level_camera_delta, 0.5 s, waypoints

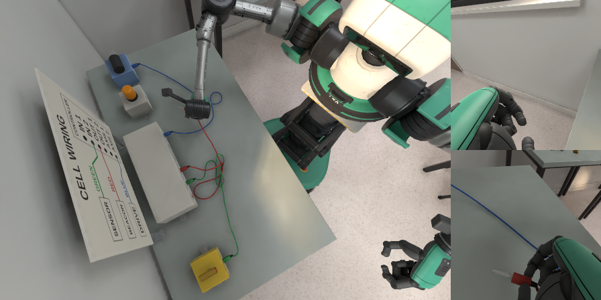R -141 750 411, -40 92 -3, 30 16 94, 2, tips 18 34 106, 18 58 108, 6 45 63, -10 43 56, -22 42 51. L 389 606 -89, -37 92 8, 22 0 97, 8, tips 17 -31 106, 18 -63 108, 7 -43 74, -10 -40 66, -22 -39 60. Base. Camera 814, 0 95 32, 100 0 0

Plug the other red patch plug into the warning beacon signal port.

R427506575509436501498t501507497i501493497m500500500r500500500l500500500 L500500500500500500499t500500500i500500500m500500500r500500500l500500500 B500500500
